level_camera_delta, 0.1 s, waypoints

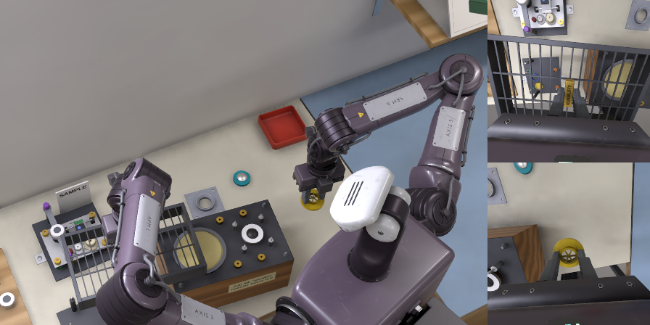R 276 1638 1063, 0 100 -1, 94 0 34, 32. L -139 1557 863, 0 100 0, 94 0 34, 14. Base. Camera 1802, 5 82 58, 100 -7 0

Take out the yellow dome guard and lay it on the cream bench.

R508594506501500500497 L499499500500499499486 B500500500
